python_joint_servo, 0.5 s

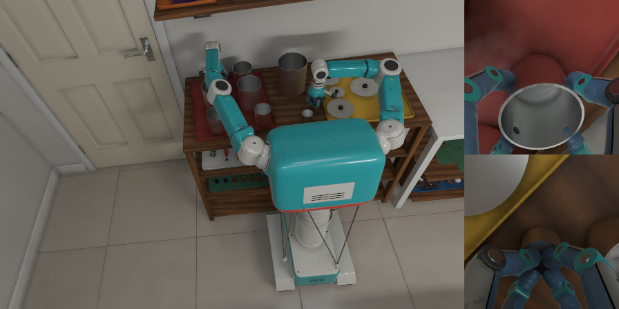R joints 100 40 -68 106 99 -95 -2, 416 -67 45, 1 -1 -100, 1 100 -1, 6, tips 0 -10 121, 10 0 121, 0 10 121, -10 0 121. L joints 104 48 -97 30 111 -86 -98, 673 407 60, 12 3 -99, 17 98 5, 61, tips 0 37 123, 38 0 123, 0 -38 123, -37 0 123. Torso joints 250. Base. Camera -740 289 1267, 60 5 -80, -6 -99 -11
right.servo_j([1.747, 0.704, -1.183, 1.852, 1.733, -1.655, -0.036])
right.gripper.move(0.006)
right.move_thumb(0.000, -0.010, 0.121)
right.move_index(0.010, 0.000, 0.121)
right.move_middle(0.000, 0.010, 0.121)
right.move_ring(-0.010, 0.000, 0.121)
left.servo_j([1.820, 0.838, -1.691, 0.522, 1.934, -1.498, -1.707])
left.gripper.move(0.061)
left.move_thumb(0.000, 0.037, 0.123)
left.move_index(0.038, 0.000, 0.123)
left.move_middle(0.000, -0.038, 0.123)
left.move_ring(-0.037, 0.000, 0.123)
torso.move(0.250)
base.move(0.000, 0.000, 0.000)

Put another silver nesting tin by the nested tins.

right.servo_j([1.881, 0.647, -1.105, 1.842, 1.867, -1.728, 0.078])
right.gripper.move(0.000)
right.move_thumb(0.000, 0.010, 0.107)
right.move_index(-0.018, 0.000, 0.099)
right.move_middle(0.000, -0.021, 0.097)
right.move_ring(0.019, 0.000, 0.098)
left.servo_j([1.884, 0.830, -1.673, 0.468, 1.911, -1.560, -1.729])
left.gripper.move(0.044)
left.move_thumb(0.000, 0.002, 0.106)
left.move_index(-0.010, 0.000, 0.095)
left.move_middle(0.000, 0.010, 0.095)
left.move_ring(0.009, 0.000, 0.095)
torso.move(0.251)
